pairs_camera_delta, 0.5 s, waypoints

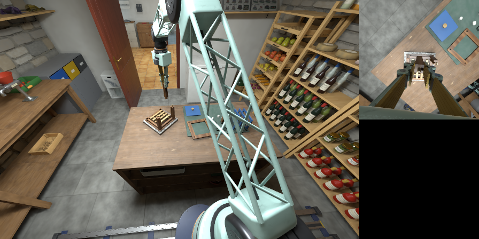R -122 -291 976, 1 70 72, 70 51 -50, 25. Base. Head -5 47. Camera 1707, 0 -69 -73

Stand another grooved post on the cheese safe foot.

position x=-68 y=+46 z=+86 rotation rx=+0.6 ry=-4.1 rz=-3.3 grip=-25 | base forward=+0 left=+0 turn_left=+0.0 | head pan=-0.1 tilt=+0.0
